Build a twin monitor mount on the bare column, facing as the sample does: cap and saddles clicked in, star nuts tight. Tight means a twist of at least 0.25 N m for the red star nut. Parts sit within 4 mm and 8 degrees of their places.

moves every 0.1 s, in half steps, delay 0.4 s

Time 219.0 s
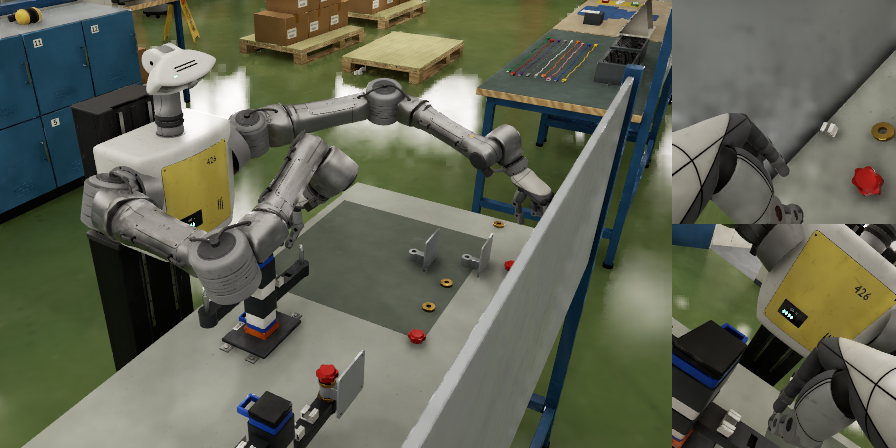C530 R474686560493600502413493550000t517539634i518559636m506547580r489543572e455649477 L632708615509599510425501566022t514476634i517423636m506453580r489456571e534643674

Rr500500501 L500518447505552479500t500499500
Rt500498501i499504501m500500502 L500522449503552478500
Rt500501500 L501524453503548480500
Rt500502500i500501500 L501526459500544482500t500499500
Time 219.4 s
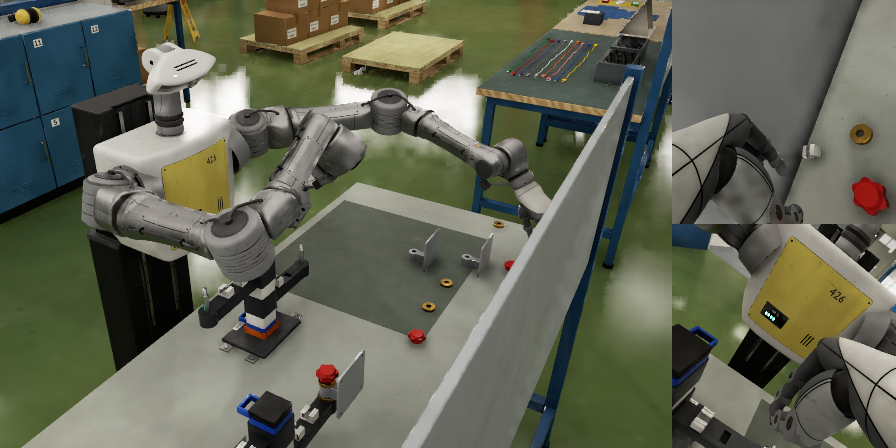C530 R478678566493600502413493550000t517543633i520553635m506547578r489543570e460643484 L634712601529595510461502592021t514475634i517423635m506453580r489456571e537649665

L499528467500538484500
Rt500502501i499499500 L498530475499528487500
R496498499i500499500 L497520485499516494500
Rt500503500 L497508495500506498500
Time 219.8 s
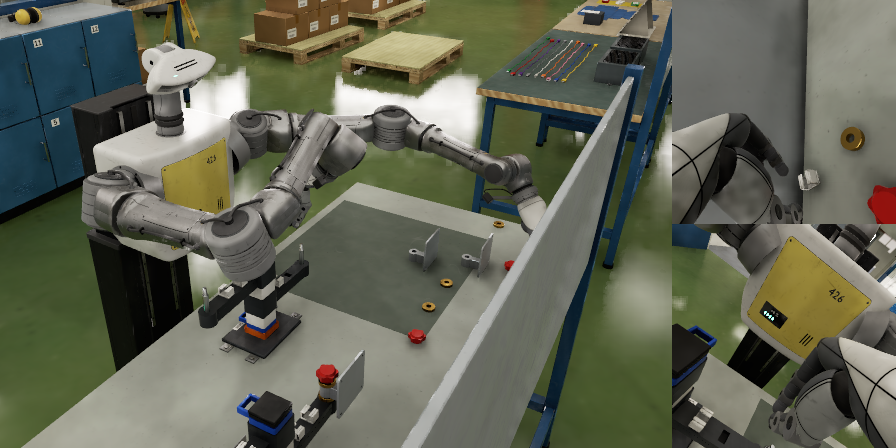C530 R478678566493600503413493550000t517541634i519557636m506547581r489544571e460643484 L636718590545589498497504600020t515474634i516423635m506453580r489456571e539659657

Rt502518493i504480492m500500499r500500499 L496498499500502498500
Rt505540478i508459475m500500496r500500497
Rt510545470i511453466
Rt508537477i509461474m500500497r500500497
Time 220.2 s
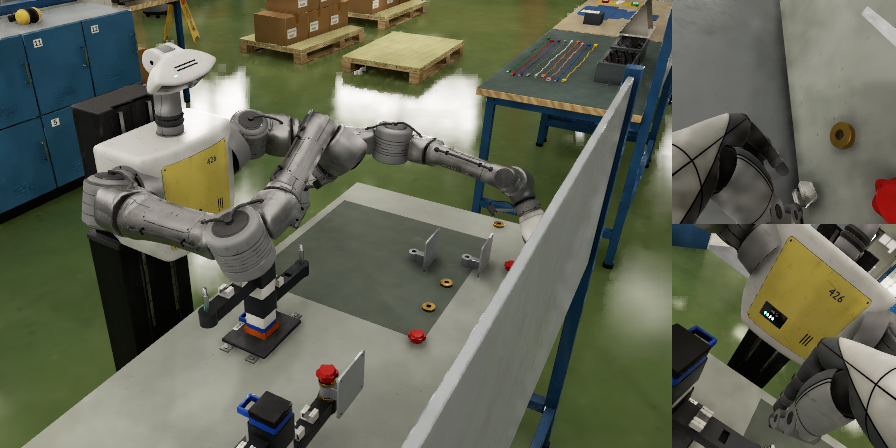C530 R478678566493600503413493550000t517543635i518557636m506547580r489544571e460643484 L637723586549587491511504599020t515474634i516423635m506453580r489456571e539664652

Rt506529483i507467481m501500497r500500497
Rt504519489i506474487m501500497r500500497 L492494498
Rt502512494i503484493m500500497r500501497
Rt501504497i502494497m500500497r500501497 L494494501
